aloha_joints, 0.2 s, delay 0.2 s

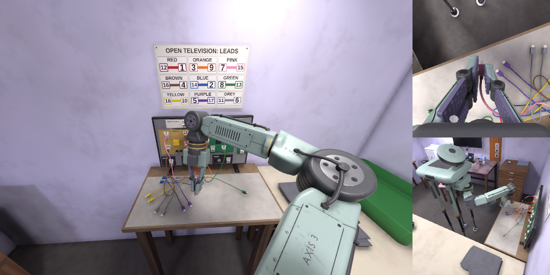R joints 57 113 -80 104 129 -101 -107, 622 13 169, -27 5 -96, 35 94 -5, 8. Torso joints 606. Base. Head -3 27. Camera 247 -5 566, 89 -5 -45, -5 -100 0
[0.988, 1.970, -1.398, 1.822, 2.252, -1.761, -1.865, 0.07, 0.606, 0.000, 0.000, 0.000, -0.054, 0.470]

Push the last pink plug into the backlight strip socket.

[1.070, 1.959, -1.277, 1.798, 2.332, -1.726, -1.216, 0.00, 0.606, 0.000, 0.000, 0.000, -0.054, 0.470]
